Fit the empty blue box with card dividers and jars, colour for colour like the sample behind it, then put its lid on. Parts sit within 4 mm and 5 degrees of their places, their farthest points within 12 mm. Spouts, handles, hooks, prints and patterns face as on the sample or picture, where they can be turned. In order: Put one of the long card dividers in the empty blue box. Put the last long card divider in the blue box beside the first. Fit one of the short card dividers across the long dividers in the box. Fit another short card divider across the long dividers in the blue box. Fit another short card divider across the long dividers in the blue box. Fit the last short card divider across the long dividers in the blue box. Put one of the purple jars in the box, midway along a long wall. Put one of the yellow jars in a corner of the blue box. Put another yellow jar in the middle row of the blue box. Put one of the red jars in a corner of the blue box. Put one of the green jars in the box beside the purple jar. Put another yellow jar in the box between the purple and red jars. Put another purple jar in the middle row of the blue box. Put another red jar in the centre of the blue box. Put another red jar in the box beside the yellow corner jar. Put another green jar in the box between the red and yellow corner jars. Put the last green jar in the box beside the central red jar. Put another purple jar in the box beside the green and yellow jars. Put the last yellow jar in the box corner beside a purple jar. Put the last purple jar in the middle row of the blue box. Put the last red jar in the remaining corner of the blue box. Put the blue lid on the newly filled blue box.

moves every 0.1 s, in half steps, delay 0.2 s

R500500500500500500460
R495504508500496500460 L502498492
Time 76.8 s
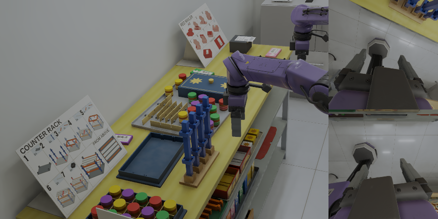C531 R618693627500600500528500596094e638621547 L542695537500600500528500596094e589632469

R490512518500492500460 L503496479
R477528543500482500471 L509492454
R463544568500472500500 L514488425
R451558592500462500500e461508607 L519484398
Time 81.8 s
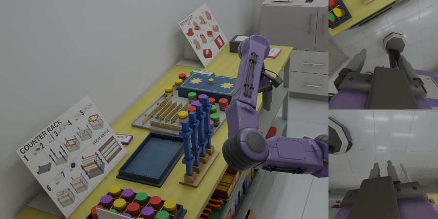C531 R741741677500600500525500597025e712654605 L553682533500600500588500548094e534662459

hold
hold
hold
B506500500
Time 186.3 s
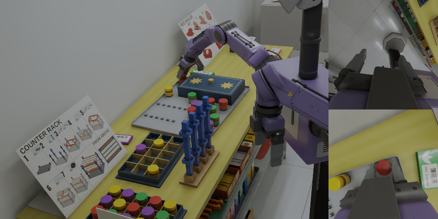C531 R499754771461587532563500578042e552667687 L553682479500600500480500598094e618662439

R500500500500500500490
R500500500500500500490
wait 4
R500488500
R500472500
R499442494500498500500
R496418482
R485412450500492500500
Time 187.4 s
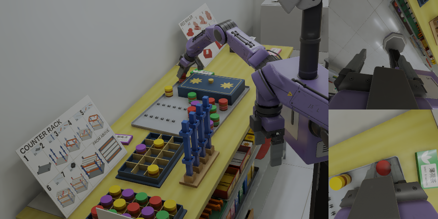C531 R499752771461587531563500578042e552667686 L552682480500600500480500598094e618662439

R474420417500488500500e493410440
R465436387500482500500
R461452373500480500500
R458470366500480500500
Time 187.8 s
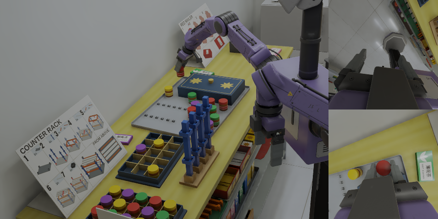C531 R496739763460586530559500581042e552655681 L553682479500600500480500598094e618662439

R456482362500478500500
R457492359500478500500
R457498359499478498500
R457500359499478498500
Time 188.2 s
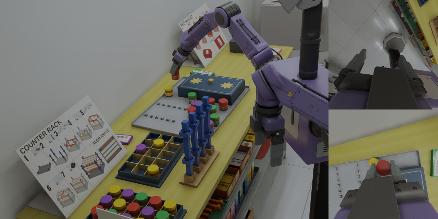C531 R489734741456586526550499587042e552642670 L553682479500600500480500598094e618662439

R455500361499478498500
R455500361500478500500
R457500359498478501500e494476445
R458500361498480501500e494478445
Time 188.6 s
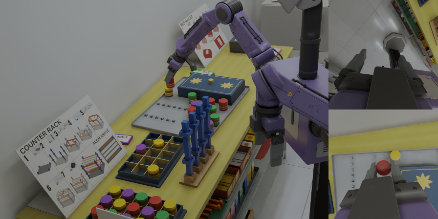C531 R482734718454586520539499592042e553635660 L553682479500600500480500598094e618662439

R458500361498480501500e491482444
R458500361500480500500
R458502361500478500500
R458502361499478498500
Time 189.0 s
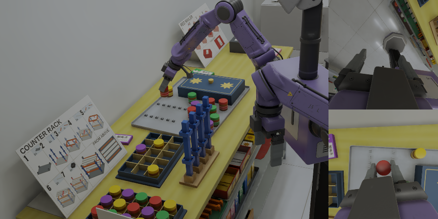C531 R474734696452586515528500596042e552631651 L553682479500600500480500598094e618662440

R458500361499478498500
R457500364500478500500
R456500362498478501500
R458500361498478501500
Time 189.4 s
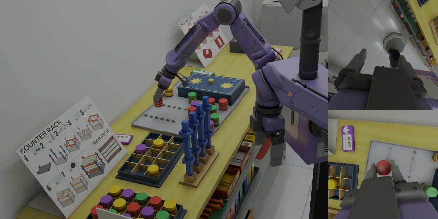C531 R467734673451587509516499599042e549629641 L553682479500600500480500598094e618662440

R458500361498480501500
R459500363500480500500
R458500361500478500500
R458500361500478500500e482518426
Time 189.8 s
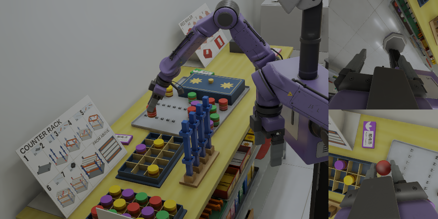C531 R460734650450586503504500600042e547630632 L553682479500600500480500598094e618662440

R458500361500478500500e483520428
R459500363498480501500e485524427
R459500363498480501500
R459500363498480501500
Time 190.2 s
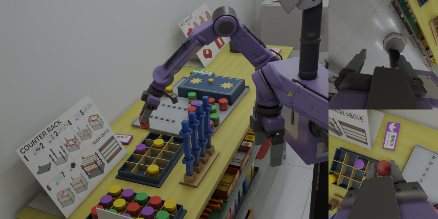C531 R452734628450587497492499600042e543632619 L553682479500600500480500598094e618662440

R458502361500478500500
R459508363500478500500
R460516365500478500500
R461524371498480501500
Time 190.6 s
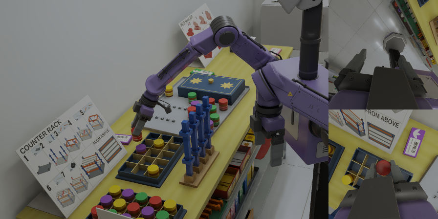C531 R445735605451587491481499598042e541637608 L553682479500600500480500598094e618662440

R465528380498482501500
R473526404498486501500e475546475
R481520432498490501500e479532489
R489510464e486518500
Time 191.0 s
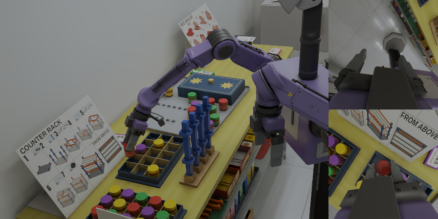C531 R439739584452587485470500595042e537646599 L553682479500600500480500598094e618662440

R494504487e492508503
hold
hold
hold
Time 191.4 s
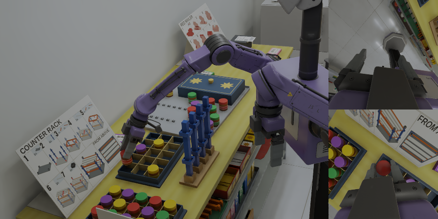C531 R437741578453586483467500594042e534650598 L553682479500600500480500598094e618662440

hold
hold
R503498501
hold
R503498501
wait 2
R501508502502498499500
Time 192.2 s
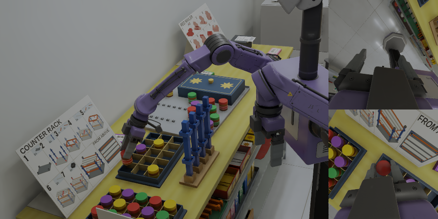C531 R437741578452586483467500594042e534650598 L553682479500600500480500598094e618662440

R500522500
R500542500
R500558500
R500556500
R500548500
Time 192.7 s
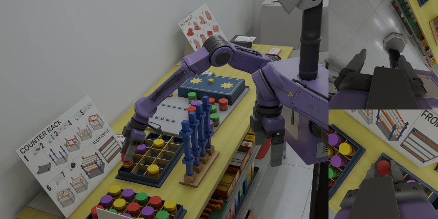C531 R437745578453587483466500594042e533652598 L553682479500600500480500598094e618662440

R500530500
R501518502500500500515
R501510502
hold
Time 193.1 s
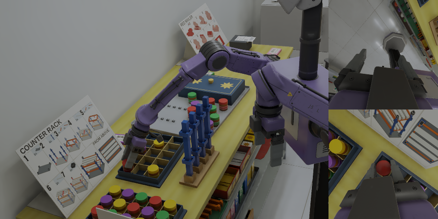C531 R437753578453587483466500594042e530656598 L552682479500600500480500598094e618662440

hold
hold
hold
R500486500
R501470502
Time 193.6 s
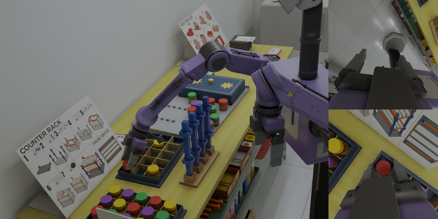C531 R437754578453587483466500594057e530657598 L553682479500600500480500598094e618662440

R506442510
R517424527501498497503
R533430560503496493500
R551452593504494491500
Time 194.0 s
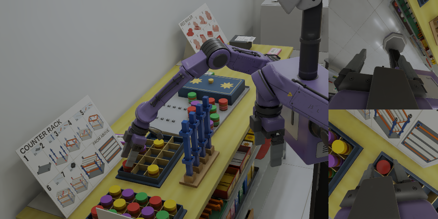C531 R437748579453587483466500594057e531654598 L552682479500600500480500598094e618662440

R563474616504494488500
R568486627505492485500
R572492630507492484500e525450574
R573494631507492484500e526456571
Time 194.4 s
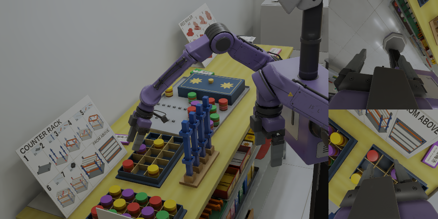C531 R445740593458589484463499593060e536643607 L553682479500600500480500598094e618662440

R573494631508492486500e527462570
R573492631508492486500e530466571
R571492632508492486500e531470568
R572494634507492484500e530476564
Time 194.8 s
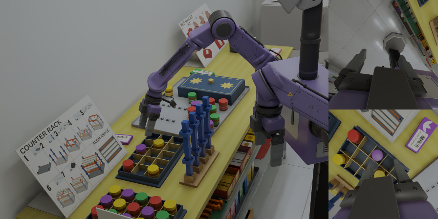C531 R457738614466593485459499591060e540635619 L553682479500600500480500598094e618662439

R572496634507492484500e529480562
R571498632508492486500e527484558
R571502632508492486500e524488558
R572508634508492486500e521494556
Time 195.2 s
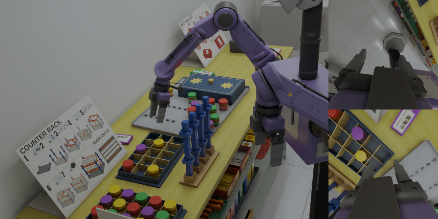C531 R469737636474596487454500589060e545630630 L553682479500600500480500598094e618662440

R572512634508492486500e517500553
R572516634508492486500
R571518632509492487500
R571518632509492487500
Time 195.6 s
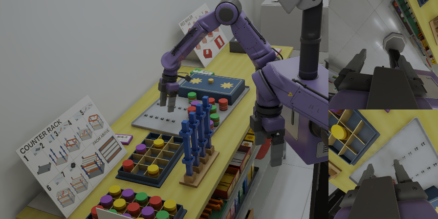C531 R480738657482598489450500587060e549629640 L553682479500600500480500598094e618662439

R571516632510492486500
R571516632510492486500
R569516633510492486500
R569516633509492487500
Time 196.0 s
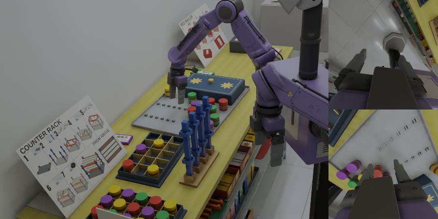C531 R492741678489599493446500584060e552630649 L553682479500600500480500598094e618662440

R569516629509492487500
R565514622510492489500
R553512596508494490500
R537508571
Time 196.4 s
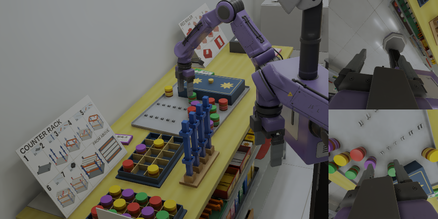C531 R504744700496600497442500582060e554633658 L553682479500600500480500598094e618662440

R522504538504498495500
hold
R503500505
hold
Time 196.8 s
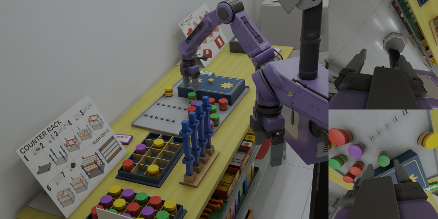C531 R510745711500600500440500580060e554636664 L553682479500600500480500598094e618662440

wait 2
R500502500500496500500e493500493
R499506498500490500500e489502493
R499520498500482500500e483508496
R499536498499478503500e484516508
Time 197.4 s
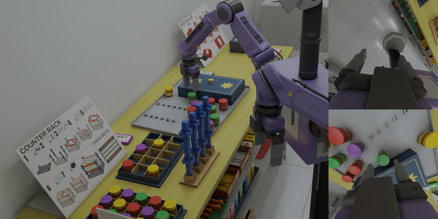C531 R510745711500600500440500580060e554637664 L553682479500600500480500598094e618662440

R500552500498482501500e483524518
R500558500
R498546501500496500500
R500532500
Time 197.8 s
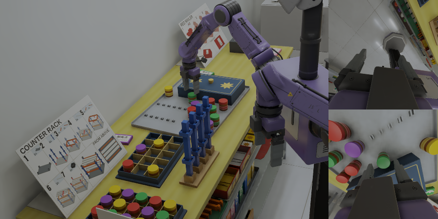C531 R510750711500600500432500573060e551639664 L553682479500600500480500598094e618662439

R500514500
hold
hold
R500500500500500500460
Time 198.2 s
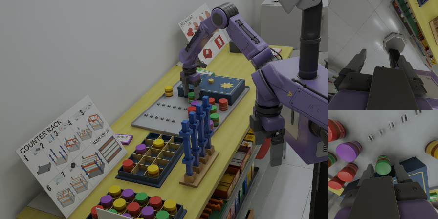C531 R510756711500600500431500572060e549642667 L553682479500600500480500598094e618662439

R500500500500500500460
R500500500500500500460
R500500500500500500490
R500500500500500500490
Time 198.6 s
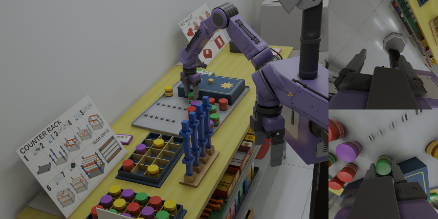C531 R510756711500600500431500572042e549642667 L553682479500600500480500598094e618662439

R500500500500500500490
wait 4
R500486500
R500470500
R500442500
R501416497
R495392489500502500500e522452448
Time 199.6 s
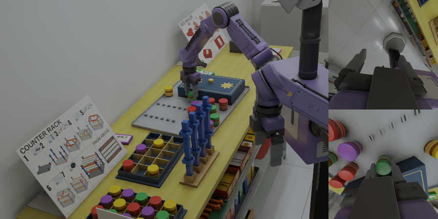C531 R510754711500600500431500572042e550641666 L552682479500600500480500598094e618662439

R487384472500504500500e513452430
R467408440500508500500
R450440409500512500500
R436470387500514500500
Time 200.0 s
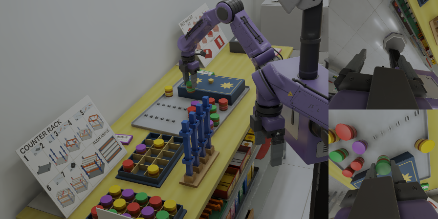C531 R509737709499600500432499573042e553634659 L553682479500600500480500598094e618662439

R432486377499514498500
R432490377499514498500
R433492374497516499500
R434492376498516501500
